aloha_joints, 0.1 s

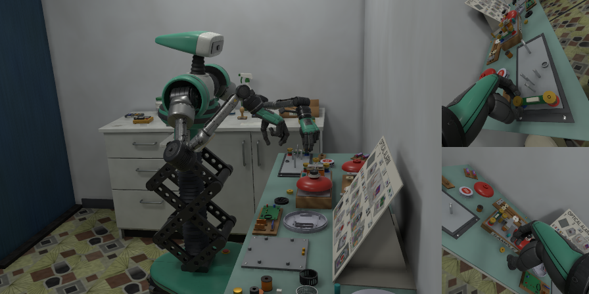R joints 14 52 22 128 59 -98 15, 429 -355 193, 0 0 -100, 100 8 0, 29, tips 15 25 124, 24 69 125, 7 70 126, -10 40 66, -22 39 60. L joints 57 36 -53 96 73 -67 -23, 520 60 44, 0 1 -100, -38 92 1, 25, tips 15 -26 124, 24 -66 126, 6 -67 125, -9 -40 60, -21 -40 54. Torso joints 239. Base. Camera 647 -1959 648, -25 93 -28, 97 24 -7
[1.002, 0.634, -0.934, 1.672, 1.269, -1.178, -0.399, 0.26, 0.015, -0.026, 0.124, 0.024, -0.066, 0.126, 0.006, -0.067, 0.125, -0.009, -0.040, 0.060, -0.021, -0.040, 0.054, 0.239, 0.903, 0.387, 2.240, 1.028, -1.711, 0.255, 0.31, 0.015, 0.025, 0.124, 0.024, 0.069, 0.125, 0.007, 0.070, 0.126, -0.010, 0.040, 0.066, -0.022, 0.039, 0.060, 0.239, 0.000, 0.000, 0.000]

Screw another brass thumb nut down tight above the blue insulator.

[0.912, 0.644, -0.907, 1.848, 0.868, -1.192, 0.214, 0.16, 0.015, -0.031, 0.124, 0.024, -0.060, 0.126, 0.006, -0.062, 0.126, -0.010, -0.040, 0.067, -0.021, -0.039, 0.059, 0.239, 0.904, 0.386, 2.240, 1.027, -1.711, 0.255, 0.31, 0.014, 0.024, 0.125, 0.024, 0.068, 0.125, 0.007, 0.070, 0.125, -0.010, 0.040, 0.066, -0.021, 0.039, 0.059, 0.239, 0.000, 0.000, 0.000]
